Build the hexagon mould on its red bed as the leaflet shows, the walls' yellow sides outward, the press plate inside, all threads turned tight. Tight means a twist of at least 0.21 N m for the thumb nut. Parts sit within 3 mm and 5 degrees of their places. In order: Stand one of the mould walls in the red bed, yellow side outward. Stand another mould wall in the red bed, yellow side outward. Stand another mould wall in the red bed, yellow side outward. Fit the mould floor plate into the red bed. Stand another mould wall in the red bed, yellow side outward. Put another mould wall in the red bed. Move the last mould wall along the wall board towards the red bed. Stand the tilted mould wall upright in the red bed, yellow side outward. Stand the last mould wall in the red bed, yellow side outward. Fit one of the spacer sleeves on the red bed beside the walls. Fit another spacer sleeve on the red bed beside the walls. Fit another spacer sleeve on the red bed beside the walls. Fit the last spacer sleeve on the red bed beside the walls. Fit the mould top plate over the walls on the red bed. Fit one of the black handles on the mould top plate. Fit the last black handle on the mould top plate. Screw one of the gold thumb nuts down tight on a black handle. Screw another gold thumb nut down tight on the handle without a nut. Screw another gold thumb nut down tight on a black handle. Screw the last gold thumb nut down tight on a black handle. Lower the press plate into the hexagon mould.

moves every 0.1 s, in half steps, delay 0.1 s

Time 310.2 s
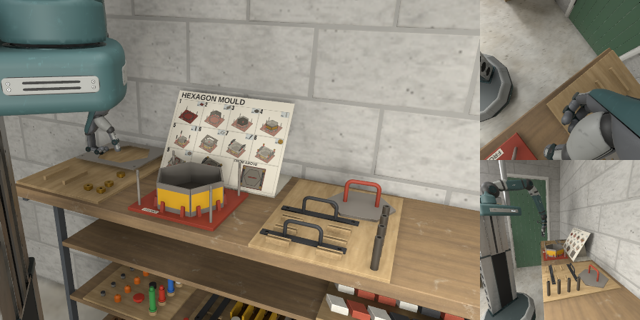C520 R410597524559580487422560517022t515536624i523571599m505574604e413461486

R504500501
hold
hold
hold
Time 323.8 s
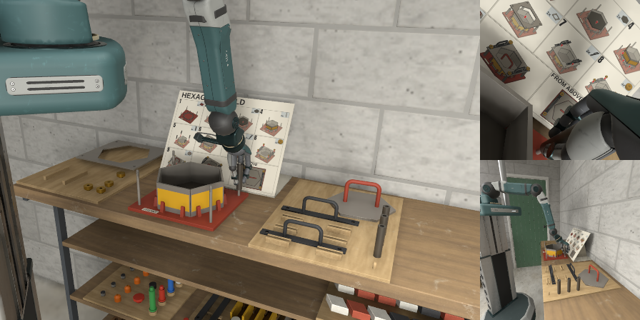C520 R500622536500600500549500587008t516536625i522558625m504559626e474487482

Rt499507498i499495499m500497499
Rt500502499i500498499m500499499
Rt500499500i500501500m500501500
Rt500497500i500503500m500503500
Rt500495500i500505500m500505500
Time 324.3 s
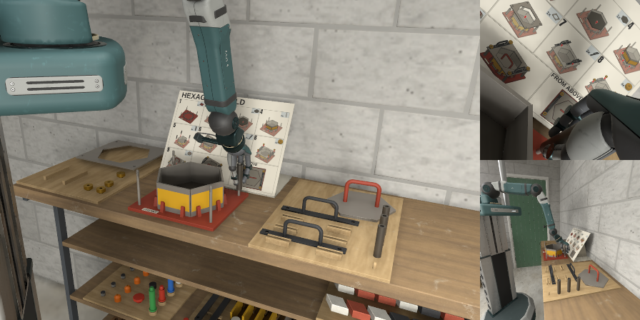C520 R500622536500600500549500587012t516534625i522561625m504561626e474487482

R500500500t499489500i499510500m500509500
Rt499492500m500507500
Ri499504500m500504500
hold
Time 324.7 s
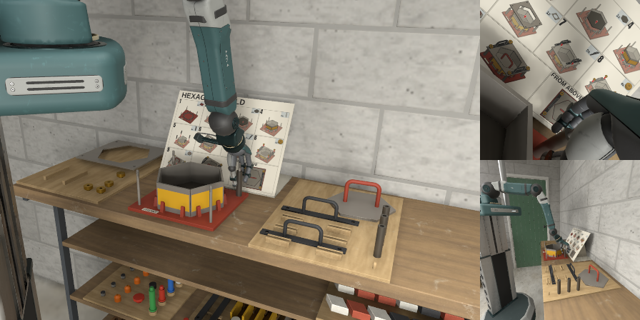C520 R500622536500600500549500587030t515525625i521569625m504569626e474487482

hold
R498496499
R498484499
R500466500
R502440501
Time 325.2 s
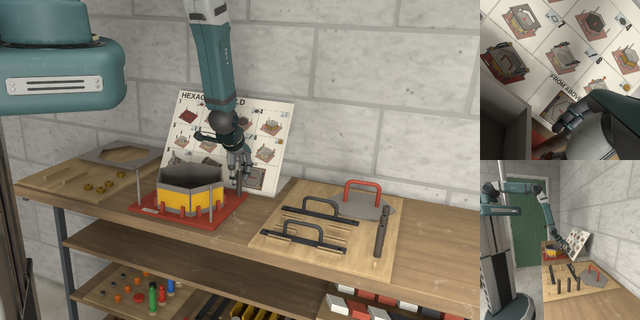C520 R500619536500600500549500587030t515525625i521569625m504569626e474484482

R501422498
R508416493500502500500
R516422485500504500500
R533442470499508502500
